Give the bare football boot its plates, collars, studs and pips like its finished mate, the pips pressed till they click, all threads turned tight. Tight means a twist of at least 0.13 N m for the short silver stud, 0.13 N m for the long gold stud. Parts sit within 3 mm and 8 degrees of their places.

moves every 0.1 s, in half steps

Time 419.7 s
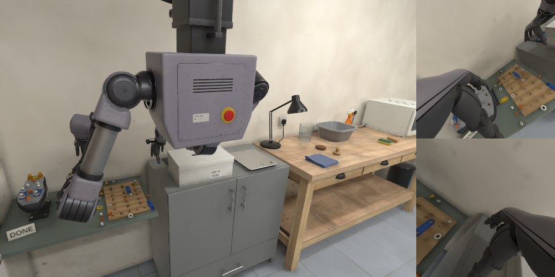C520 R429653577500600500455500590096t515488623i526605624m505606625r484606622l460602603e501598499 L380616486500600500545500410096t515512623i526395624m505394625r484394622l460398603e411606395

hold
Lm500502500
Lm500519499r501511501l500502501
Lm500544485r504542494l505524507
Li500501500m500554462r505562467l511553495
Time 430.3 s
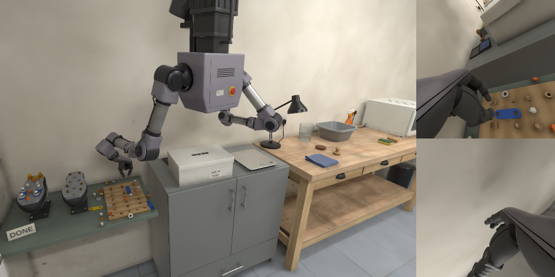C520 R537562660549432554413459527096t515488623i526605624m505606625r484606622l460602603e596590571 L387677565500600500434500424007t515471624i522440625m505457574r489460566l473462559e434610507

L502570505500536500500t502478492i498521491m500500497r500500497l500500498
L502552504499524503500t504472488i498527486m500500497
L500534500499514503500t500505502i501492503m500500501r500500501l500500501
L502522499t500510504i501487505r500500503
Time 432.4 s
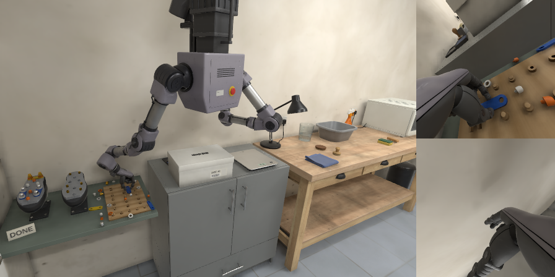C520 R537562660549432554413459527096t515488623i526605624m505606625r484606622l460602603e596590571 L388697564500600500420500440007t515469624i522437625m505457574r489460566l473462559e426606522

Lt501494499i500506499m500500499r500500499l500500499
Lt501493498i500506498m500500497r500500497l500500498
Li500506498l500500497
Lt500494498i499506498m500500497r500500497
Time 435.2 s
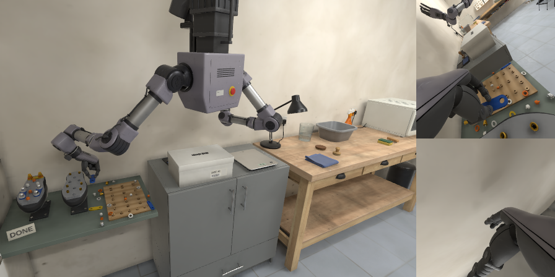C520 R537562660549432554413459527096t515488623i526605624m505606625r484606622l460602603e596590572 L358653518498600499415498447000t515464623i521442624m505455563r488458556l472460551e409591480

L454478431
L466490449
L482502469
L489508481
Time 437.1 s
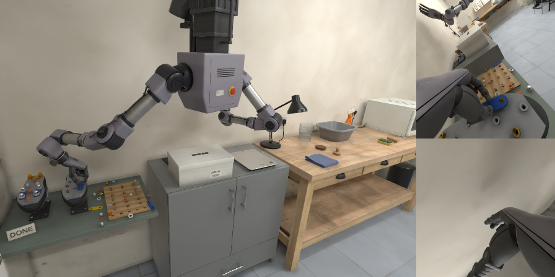C520 R537562660549432554413459527096t515488623i526605624m505606625r484606622l460602603e596590571 L350656508500600497415498448000t515464623i521442624m505455563r488458556l472460551e403587485

L500508500
L500508500
L500506500
hold
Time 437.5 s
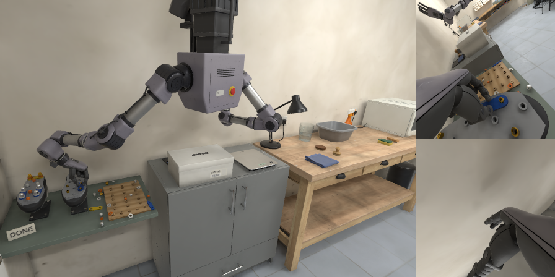C520 R537562660549432554413459527096t515488623i526605624m505606625r484606622l460602603e596590571 L350658508500600497415498448000t515464623i521442624m505455563r488458556l472460551e403587486

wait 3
Lt501491497i499509497
Lt501497499i500504499m500501505r500501504l500501503
Lt500503501i500498501m500499507r500502508l500501505
L500500500t500505501i500496501m500501510r500500507l500500506
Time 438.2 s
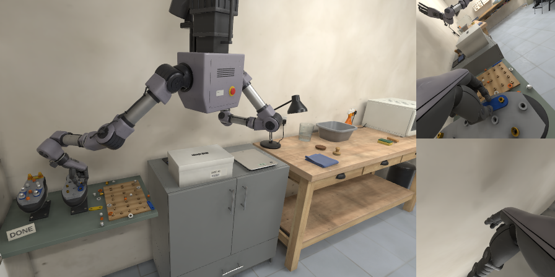C520 R537562660549432554413459527096t515488623i526605624m505606625r484606622l460602603e596590571 L350658508500600496415498448002t515465624i521442625m505456569r489459562l473461555e403587486

L500496500t500506501m500500506r500501506l500501505
L500490500t500503500i500495501m500501504
L511486504498502501500t500501500i500498500
L529484511495504502500i500500501
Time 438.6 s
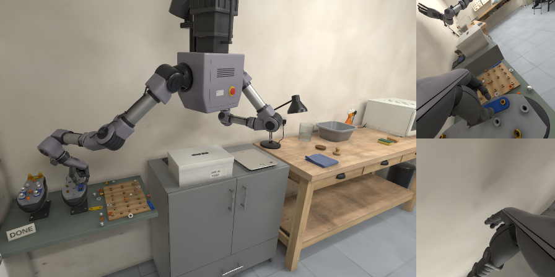C520 R537562660549432554413459527096t515488623i526605624m505606625r484606622l460602603e596590571 L352656509499600495414497449008t515469624i522437626m505457574r489460566l473462559e404587484

L561494519491504504500i500501500
L594508528489506505500
L615520536490506507500
L616528538493504508500
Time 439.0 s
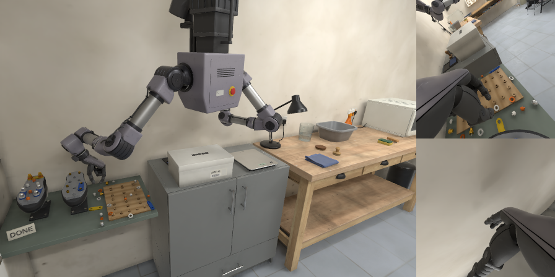C520 R537562660549432554413459527096t515488623i526605624m505606625r484606622l460602603e596590571 L372658515494599487413488453007t515469624i522438626m505457574r489460566l473462559e416592472

L617534535497500508500
L614536534499498507500
L614540534501496508500
L610542534504494509500
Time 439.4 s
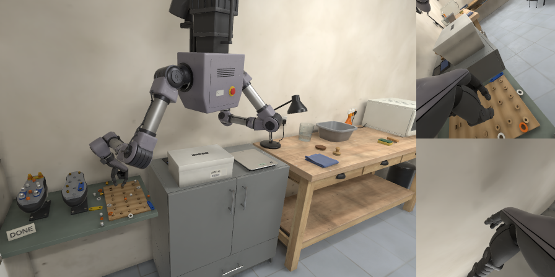C520 R537562660549432554413459527096t515488623i526605624m505606625r484606622l460602603e596590571 L393664521488598486414483452007t515469624i522438626m505457574r489460566l473462559e435599468

L610548534504492509500
L609552532504490509500
L604558530504488509500
L601566529505484511500
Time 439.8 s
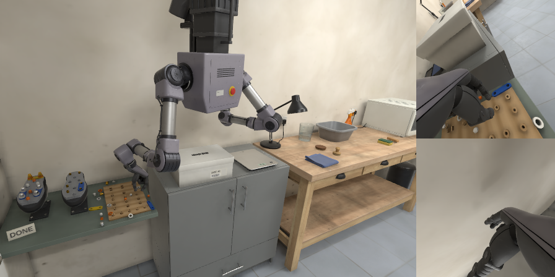C520 R537562660549432554413459527096t515488623i526605624m505606625r484606622l460602603e596590571 L418677528482598488420478444007t515469624i522438626m505457574r489460566l473462559e462607474

L584568526504484509500
L556560517503488507500
L527546507501492506500
L514532502
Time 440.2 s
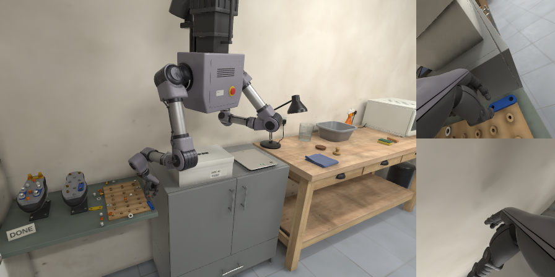C520 R537562660549432554413459527096t515488623i526605624m505606625r484606622l460602603e596590571 L429689532478597488427475437007t515469624i522438626m505457574r489460566l473462559e480608482

L507520501
L500508500
hold
hold
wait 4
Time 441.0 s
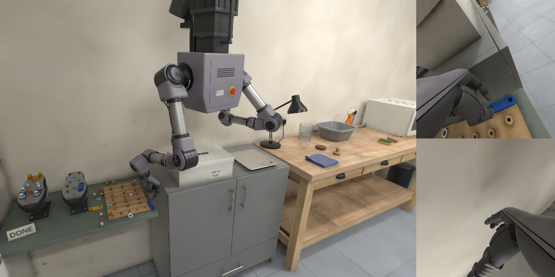C520 R537562660549432554413459527096t515488623i526605624m505606625r484606622l460602603e596590571 L429691532478597488426475437007t515469624i522438626m505457574r489460566l473462559e481609483

L501510493503498501500
L505518487
L508522483502498499500
L505522487
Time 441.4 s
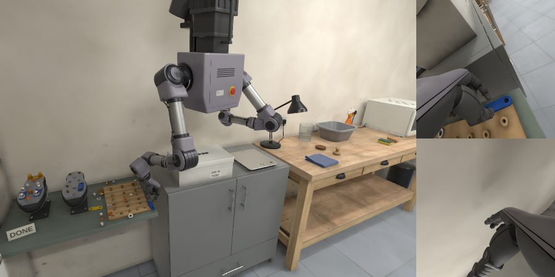C520 R537562660549432554413459527096t515488623i526605624m505606625r484606622l460602603e596590571 L430694529478597489427476436007t515469624i522438626m505457574r489460566l473462559e481608481

L499518494
L499514498
L498512501
L500508500
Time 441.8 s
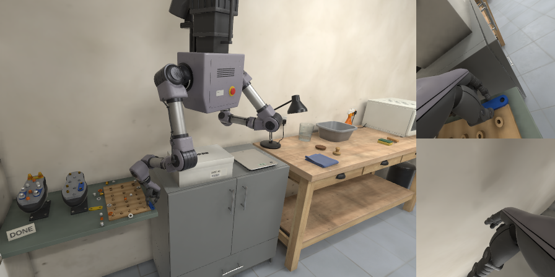C520 R537562660549432554413459527096t515488623i526605624m505606625r484606622l460602603e596590571 L430697529478597489427476435007t515469624i522438626m505457574r489460566l473462559e479608481

hold
hold
hold
L500502500
L500502500501500502500
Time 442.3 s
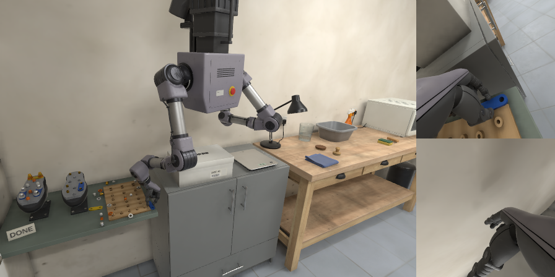C520 R537562660549432554413459527096t515488623i526605624m505606625r484606622l460602603e596590571 L430698528478597489427476436007t515469624i522438626m505457574r489460566l473462559e479608482

L500502500500500504500
L502502499497500503500
hold
hold
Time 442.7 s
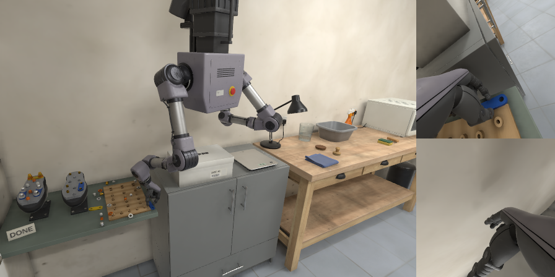C520 R537562660549432554413459527096t515488623i526605624m505606625r484606622l460602603e596590571 L430698528476596488428474436007t515469624i522438626m505457574r489460566l473462559e481608482

hold
Lt500501500i499504500
Li499505500
Li499505500
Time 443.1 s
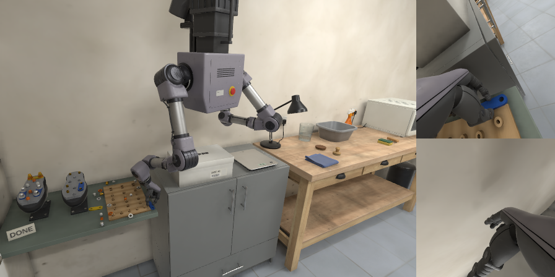C520 R537562660549432554413459527096t515488623i526605624m505606625r484606622l460602603e596590571 L430698528476596488428474436007t515470624i522440626m505457574r489460566l473462559e481608482

Li499506500
Li499506499
Li499506499
Lt501494499i500507497m500500499r500500499
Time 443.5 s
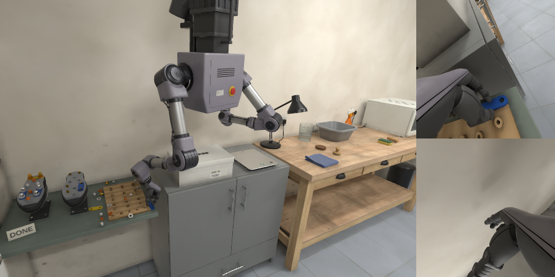C520 R537562660549432554413459527096t515488623i526605624m505606625r484606622l460602603e596590571 L430698529476596488428474436006t514471624i521443627m505457574r489460566l473462559e481608482

Lt501489497i499512495m500500497r500500497l500500498
Lt502485496i499516493
Lm500500497r500500497l500500497
Li499517493m500500497r500500497
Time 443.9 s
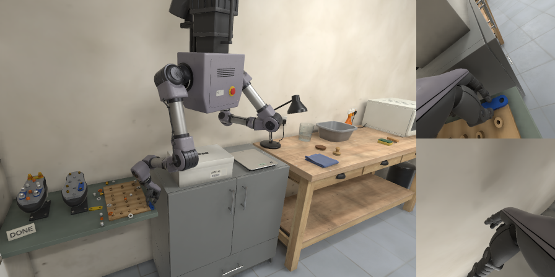C520 R537562660549432554413459527096t515488623i526605624m505606625r484606622l460602603e596590571 L430698528476596488428474436004t514469624i521443626m505457571r489460563l473462557e481608482

Lm500500497r500500497l500500498
Lt502486496m500500497r500500497l500500498
hold
Lm500500497r500499497l500499498
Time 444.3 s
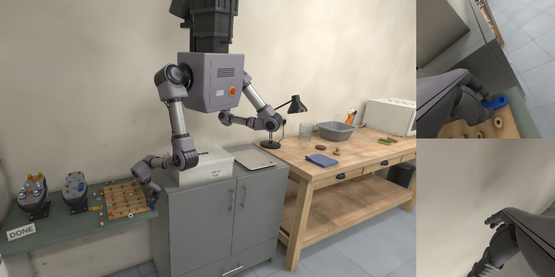C520 R537562660549432554413459527096t515488623i526605624m505606625r484606622l460602603e596590571 L430698528476596488428474436004t514468624i521443626m505457567r489460559l473462554e481608482

hold
Lm500500497r500499498l500499498
L497500499
L498498501m500499498r500499499l500499498
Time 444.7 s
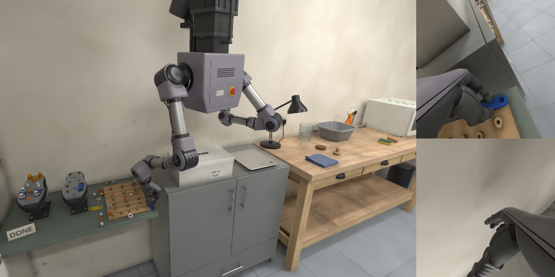C520 R537562660549432554413459527096t515488623i526605624m505606625r484606622l460602603e596590571 L430698528476596488428474436003t514468624i521443626m505457564r488459557l473461552e481608482

hold
L499498498
L499498498
L500496500
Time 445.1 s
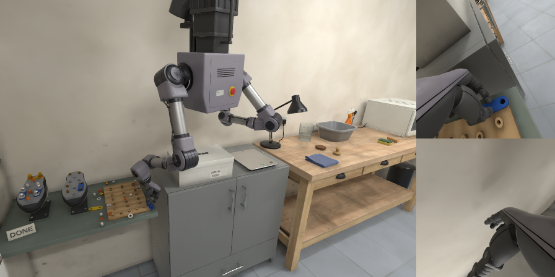C520 R537562660549432554413459527096t515488623i526605624m505606625r484606622l460602603e596590571 L430697528476596488428474436001t514467624i521446626m505456563r488458556l472460551e481608482

L501494502
L501490502
L500490500
hold
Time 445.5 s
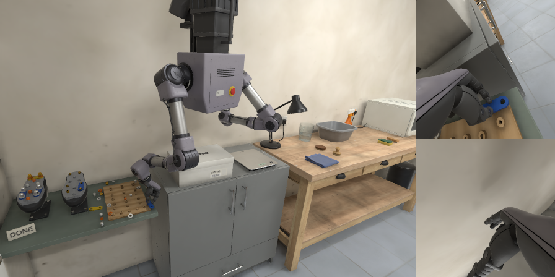C520 R537562660549432554413459527096t515488623i526605624m505606625r484606622l460602603e596590571 L430695529476596488428474436001t514467624i521446625m505456563r488458556l472460551e481608481

hold
hold
L496474500501492502500
L488446497503482503500
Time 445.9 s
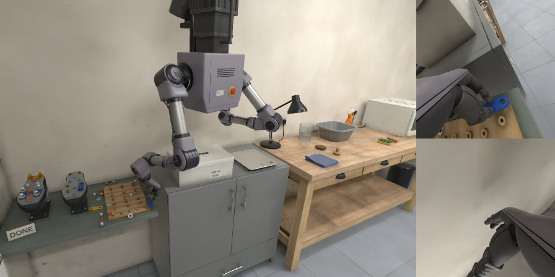C520 R537562660549432554413459527096t515488623i526605624m505606625r484606622l460602603e596590571 L429691529475596488431474433001t514467624i521446625m505456563r488458556l472460551e482607480

L471424489505462502500
L453416484508446503500
L442422482509438505500
L436434480509434505500
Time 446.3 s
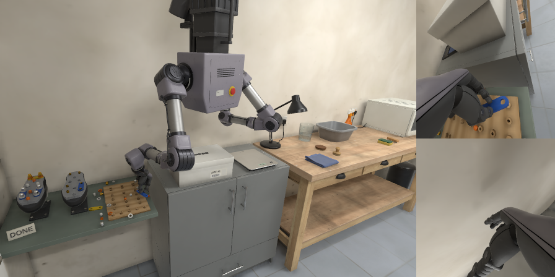C520 R537562660549432554413459527096t515488623i526605624m505606625r484606622l460602603e596590572 L419675525479596483463476410001t514467624i521446625m505456563r488458556l472460551e478601465

L432444480511434504500
L429452479511436504500
L427458478509436505500
L427462480510436507500
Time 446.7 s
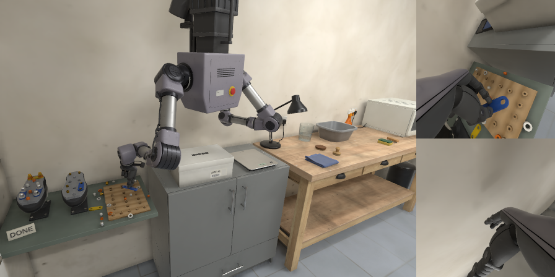C520 R537562660549432554413459527096t515488623i526605624m505606625r484606622l460602603e596590572 L404665520484597481509482402001t514467624i521446625m505456563r488458556l472460551e466592451

L432468480510438507500
L431472478509438505500
L428474477507438506500
L426474476507436506500
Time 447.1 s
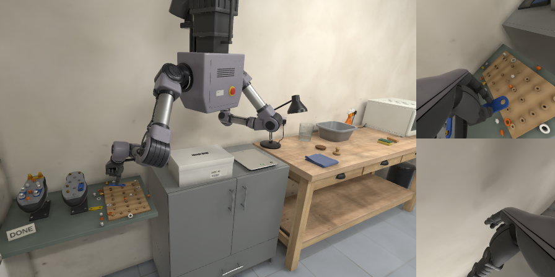C520 R537562660549432554413459527096t515488623i526605624m505606625r484606622l460602603e596590572 L389659516490598482552489415001t514467624i521446625m505456563r488458556l472460551e457586445

L428478476507436506500
L424480473508436507500
L422482474508434507500
L423482475507434506500
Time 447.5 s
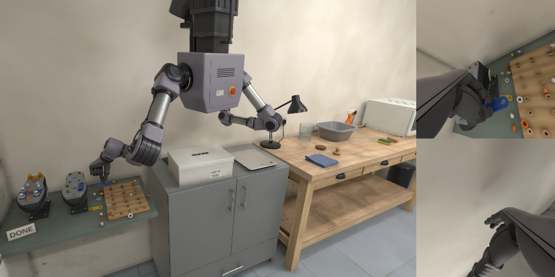C520 R537562660549432554413459527096t515488623i526605624m505606625r484606622l460602603e596590572 L373654511495599484586496448001t514467624i521446625m505456563r488458556l472460551e449585445

L426484476509434505500
L425486475507434506500
L424488473507432506500
L427490474507434506500
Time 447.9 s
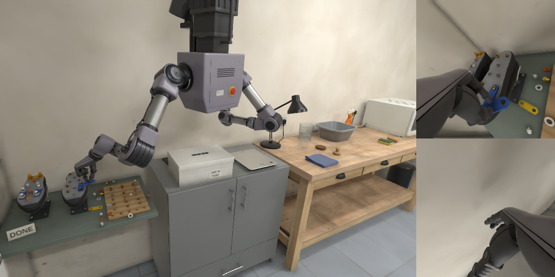C520 R537562660549432554413459527096t515488623i526605624m505606625r484606622l460602603e596590571 L358651506498599489600501494001t514467624i521446625m505456563r488458556l472460551e441589451

L429494475507434506500
L430496477507432506500
L436500479509432505500
L443504480506438504500
